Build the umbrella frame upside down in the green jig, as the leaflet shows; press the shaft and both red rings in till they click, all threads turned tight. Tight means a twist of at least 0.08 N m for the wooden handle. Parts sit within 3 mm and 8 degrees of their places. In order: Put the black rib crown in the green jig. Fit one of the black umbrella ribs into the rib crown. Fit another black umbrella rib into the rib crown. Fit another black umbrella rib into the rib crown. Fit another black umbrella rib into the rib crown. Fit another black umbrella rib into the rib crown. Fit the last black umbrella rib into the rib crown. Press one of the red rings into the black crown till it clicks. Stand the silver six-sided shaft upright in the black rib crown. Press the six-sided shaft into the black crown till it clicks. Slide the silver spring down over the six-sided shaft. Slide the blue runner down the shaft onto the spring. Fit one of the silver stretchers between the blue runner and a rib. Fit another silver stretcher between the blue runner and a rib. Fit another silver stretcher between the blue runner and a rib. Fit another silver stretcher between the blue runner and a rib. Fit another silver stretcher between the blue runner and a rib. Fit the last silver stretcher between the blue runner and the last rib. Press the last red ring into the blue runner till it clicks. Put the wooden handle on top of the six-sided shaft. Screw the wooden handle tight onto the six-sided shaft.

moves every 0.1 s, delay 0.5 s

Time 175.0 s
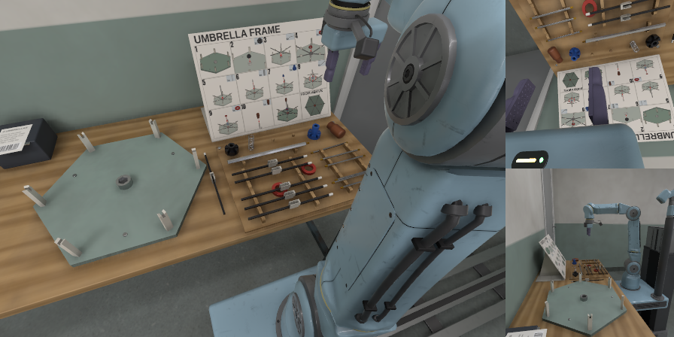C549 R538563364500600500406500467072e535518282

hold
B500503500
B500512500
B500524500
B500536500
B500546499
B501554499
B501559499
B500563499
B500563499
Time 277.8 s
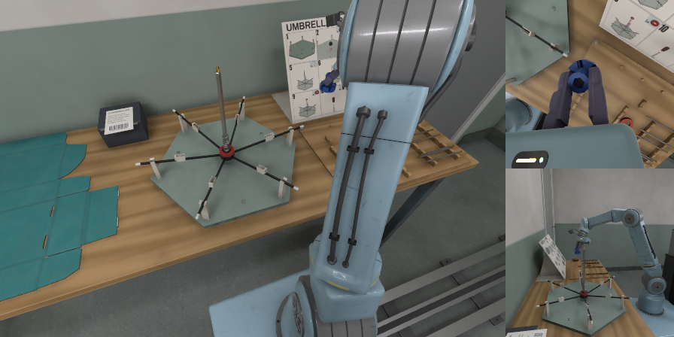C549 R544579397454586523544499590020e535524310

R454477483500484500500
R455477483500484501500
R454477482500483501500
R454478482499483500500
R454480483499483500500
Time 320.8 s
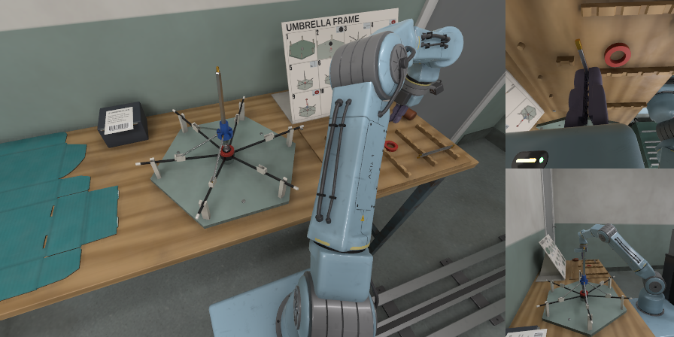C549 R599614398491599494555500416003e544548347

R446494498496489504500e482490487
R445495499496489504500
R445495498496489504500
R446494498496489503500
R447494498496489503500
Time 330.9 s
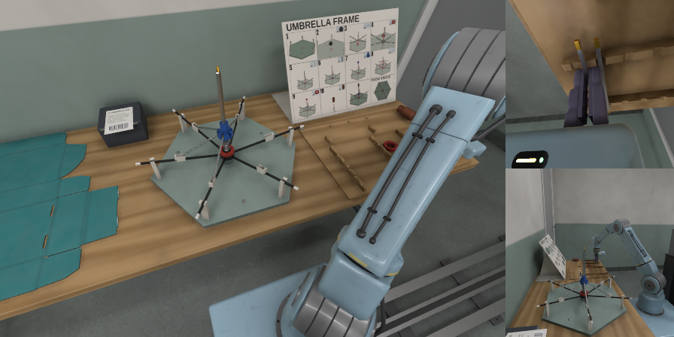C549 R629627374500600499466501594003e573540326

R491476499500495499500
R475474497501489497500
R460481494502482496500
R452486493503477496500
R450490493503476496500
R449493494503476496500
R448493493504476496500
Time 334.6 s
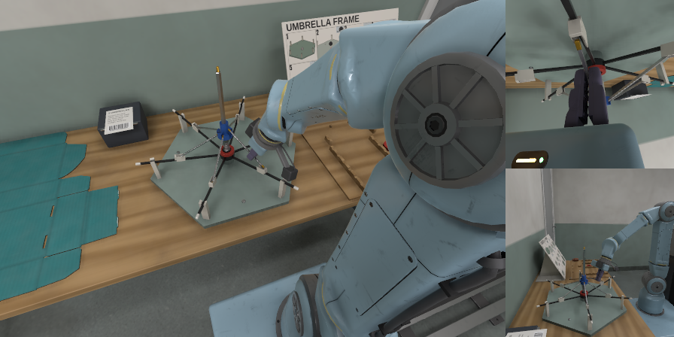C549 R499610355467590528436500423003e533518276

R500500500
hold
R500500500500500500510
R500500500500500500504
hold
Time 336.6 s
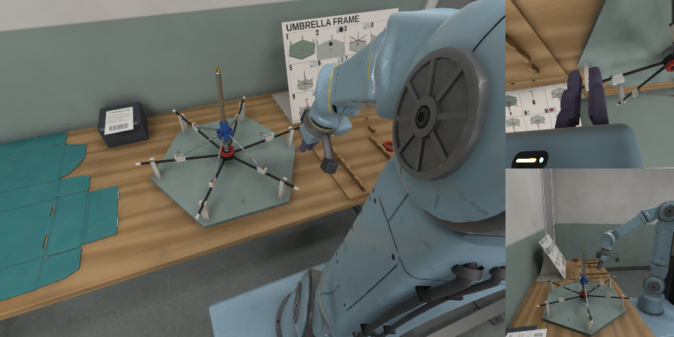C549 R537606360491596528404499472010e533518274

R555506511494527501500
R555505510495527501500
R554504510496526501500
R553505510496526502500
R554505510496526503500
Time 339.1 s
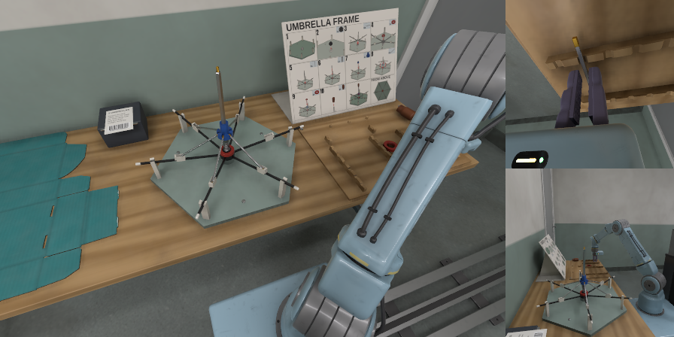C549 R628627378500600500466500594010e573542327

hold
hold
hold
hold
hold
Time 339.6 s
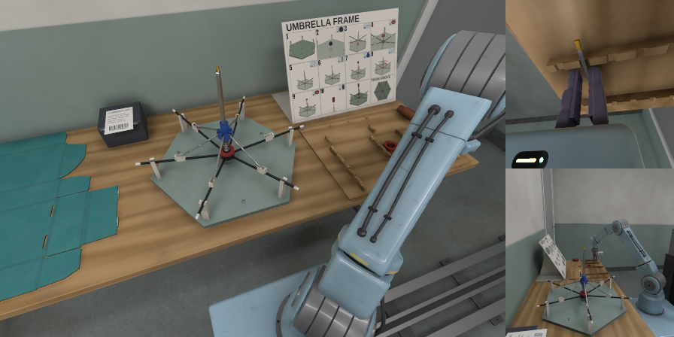C549 R628627378500600499466501594004e574542328

hold
R496488500500497499500
R491477500500493499500
R479476501501485498500
R469482502502477497500
R462487501502472496500
R461492501502471497500
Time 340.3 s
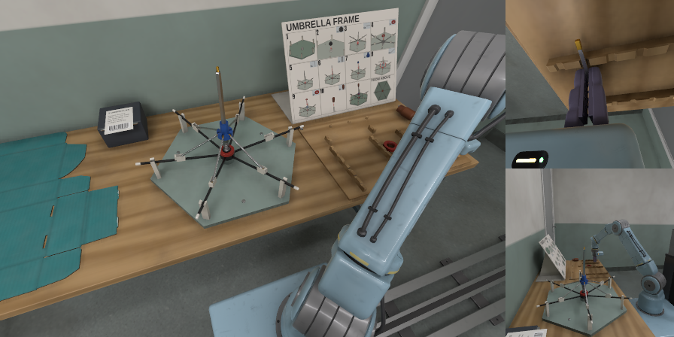C549 R628627377500600499465501594003e573541327

R462495502503472497500
R463495502504472498500
R461494502504471498500
R462495501504472498500
R461495501504472499500
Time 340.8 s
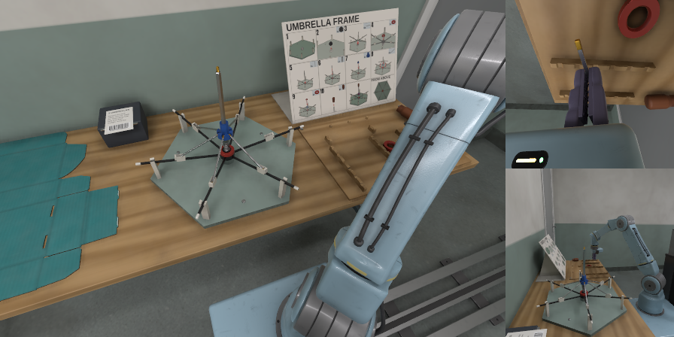C549 R614617378505600503433501574003e562532318

R461495501504472500500
R462495502504472500500
R461495502504472500500
R461495501504472501500
R460495501504472501500
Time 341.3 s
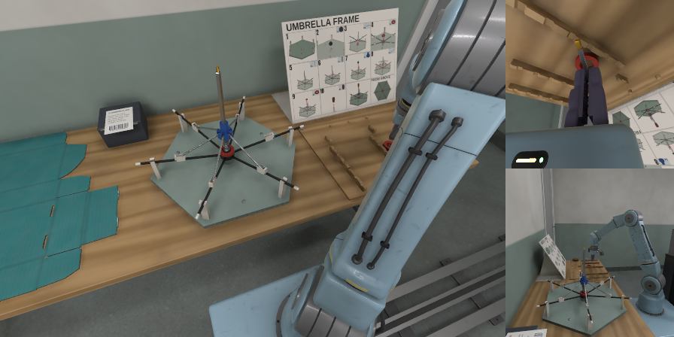C549 R593614379505599513405501530003e554525308

R460495501504472501500
R460495501504472502500
R461495501504472503500
R460495501504472503500
R459496500503471503500
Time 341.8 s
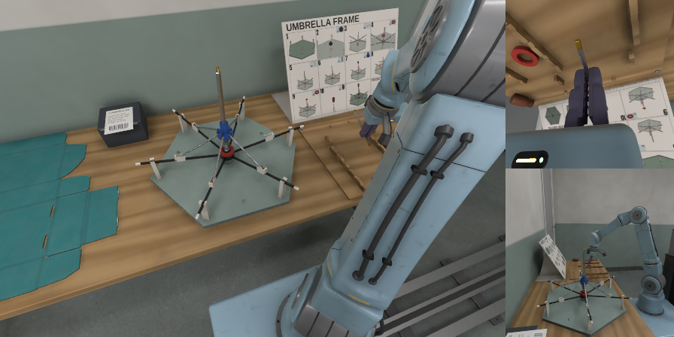C549 R572611379495598521403500477003e548522300

R460495500503472504500
R461495500502472504500
R461495499502472504500
R461496499502472504500
R460495499501471505500
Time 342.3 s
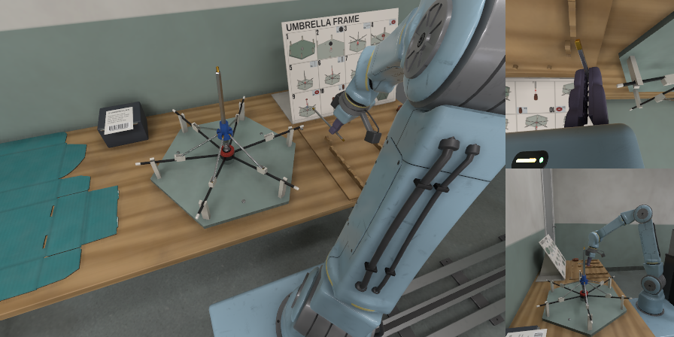C549 R547608380478595521431500427003e545521298

R460495499500471505500e507505515
R461496499500472505500
R462499498500472505500
R463502498500474504500
R471505499500479503500
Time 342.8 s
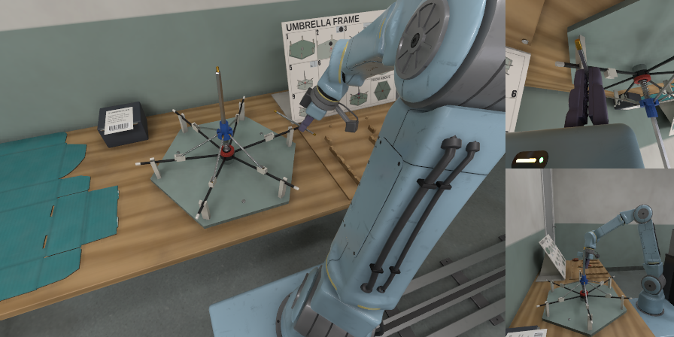C549 R528606379464593510473500404003e545522301

R480507499499485502500
R490505500499493502500
R497502500500498501500
hold
hold
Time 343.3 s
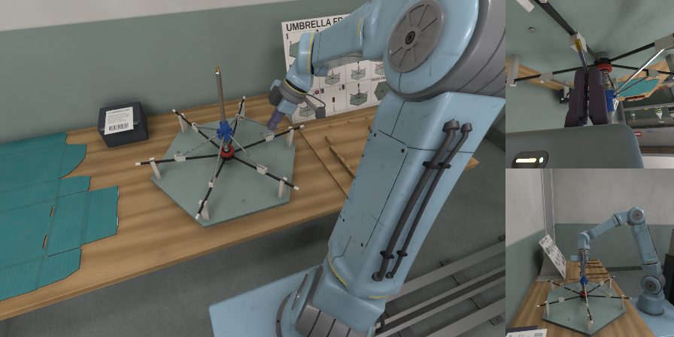C549 R506605378457590488527500404003e548526312

hold
hold
R499505499500500499500
R499510498501500498500
R500511499501500496500
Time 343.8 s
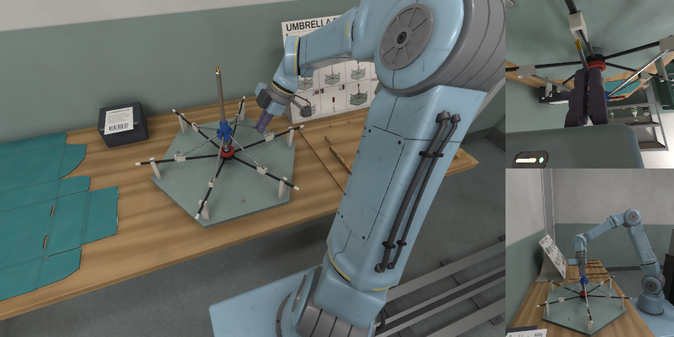C549 R504607378457589485533500406003e548527315

R501508500502500495500
R500506501501500496500
R500504500500500497500
hold
R500501499
hold
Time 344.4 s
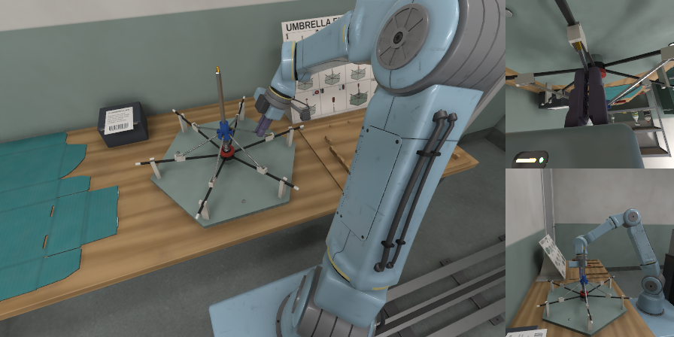C549 R504611377461591486533500406003e547527315

R500500500
hold
R500500500500500500510
R500500500500500500504
R501499500
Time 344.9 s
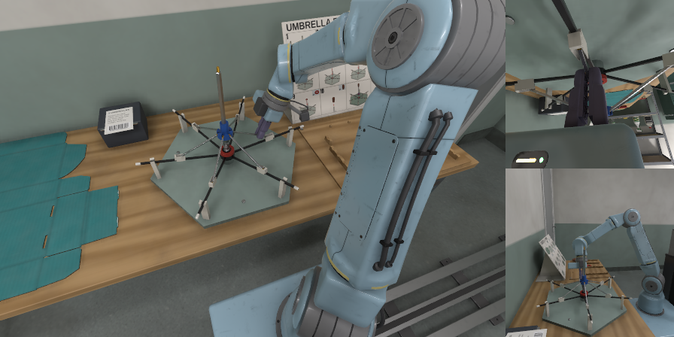C549 R504612377463592486533499406003e547527316

R502497499
R506491499500502499500
R513482502500505498500
R522480505501512497500
R529488507501522495500
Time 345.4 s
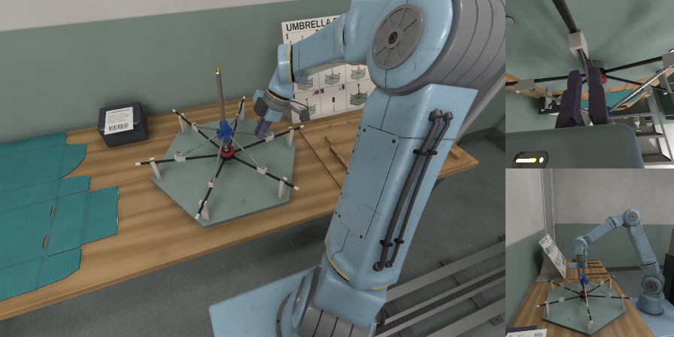C549 R504612377464592486533499406010e547527316

R533495506501528493500
R533501506500530492500
R532503505499529492500
R532504505499529492500
R532504505498529492540
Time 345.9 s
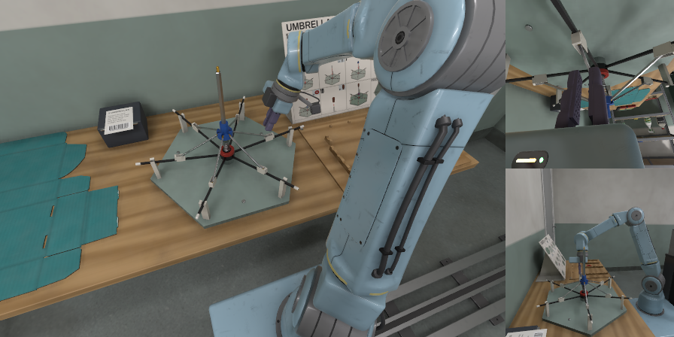C549 R513605379466594494515499401010e545524309

R531504504497529493500
R531504504496529493500
R532504503495529493500
R532504503494529494500
R531504502494529495500
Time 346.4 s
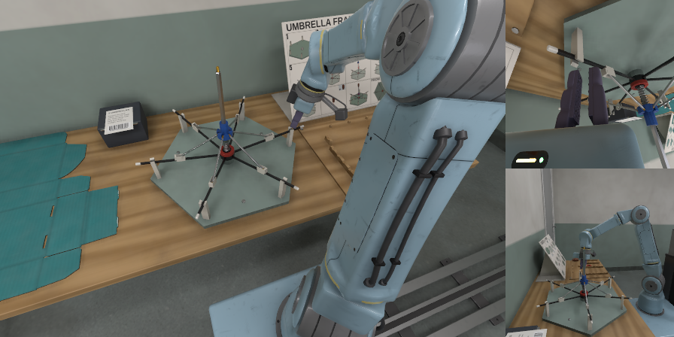C549 R531606382481598507461499408010e544522304

R531505503494530495500
R531505503493530496500
R530504502492529497500
R530504502492529498500
R530504502492529498500
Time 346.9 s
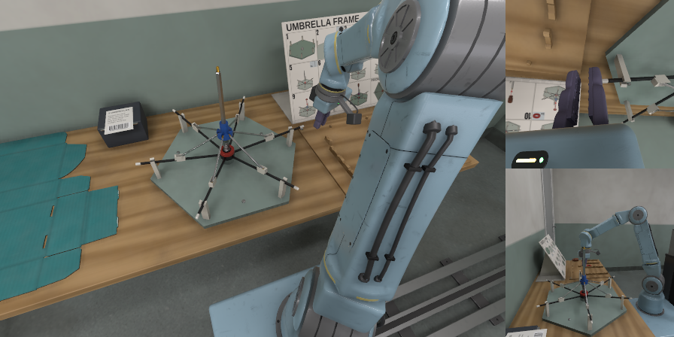C549 R548608384496600504418498442022e545524307

R530504502492529499500
R529504502492529500500
R529504502493529501500
R528504502493529502500
R528504503493529503500
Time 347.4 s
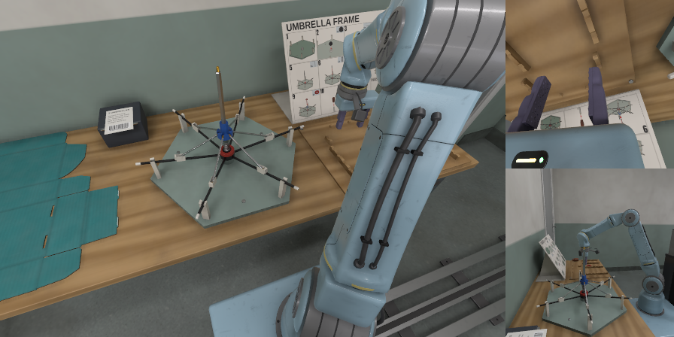C549 R564611385500600490400499494050e548528316

R528504504493529504500
R528504503494529505500
R528504503495529505500e525516512
R528504504495529506500
R528504504496529507500
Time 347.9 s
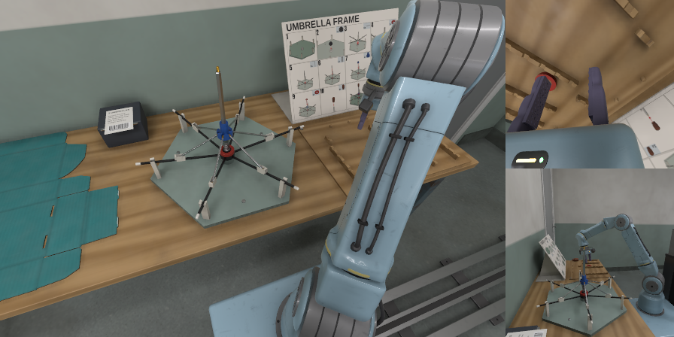C549 R580613387489597479412500548050e556535326

R527505505496529507500
R526505505497529507500
R525507506498529507500
R520509505499525507500
R513512504500519505500
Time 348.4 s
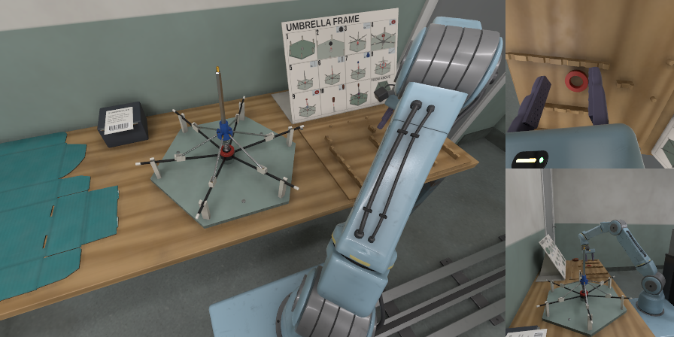C549 R595615389467593482451500587050e568543333

R507510502500512503500
hold
hold
hold
R494510501
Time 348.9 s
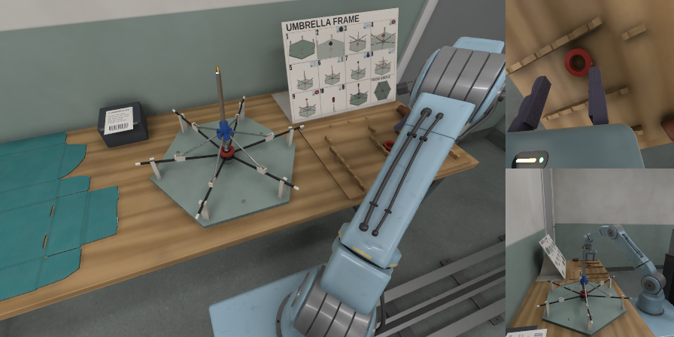C549 R606619392451587498497500600050e578551336

R489519501
R489518500
R493512499
R496508498501500500500
R498505497
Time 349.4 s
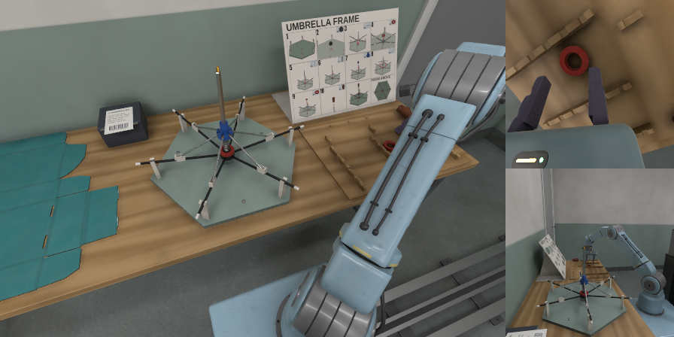C549 R605623392450586500501500600050e578551336

hold
hold
R500500500500500500460
R500500500500500500460
R500500500500500500460
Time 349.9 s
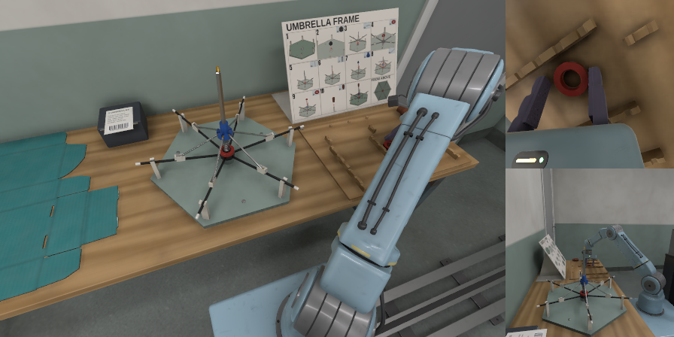C549 R603628391450586501501500600050e577551337

hold
hold
R500500500500500500460
hold
hold
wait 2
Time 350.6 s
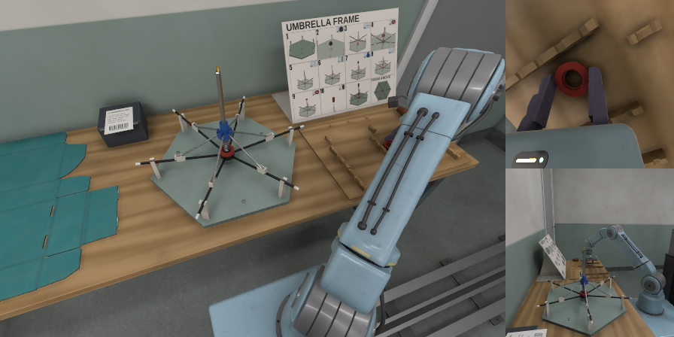C549 R603628391450586501501500600039e577551337

R497487500
R491473499
R478464497500501500500
R465464496500502500500
R456466495
R454470494500501500500
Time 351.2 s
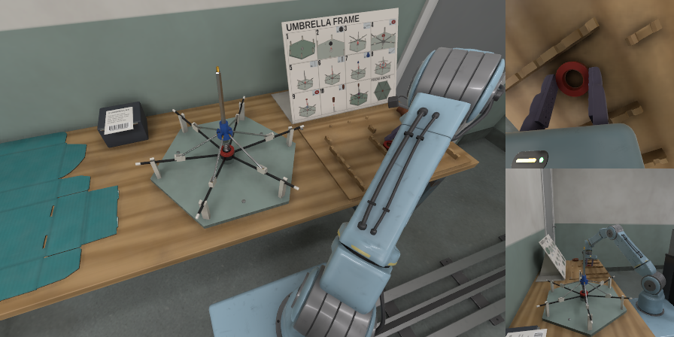C549 R602626391449586501501500600039e576550336

R454472494500502501500
R452472494500502501500
R452472495500502500500
R452472495499502500500
R452473494499502500500
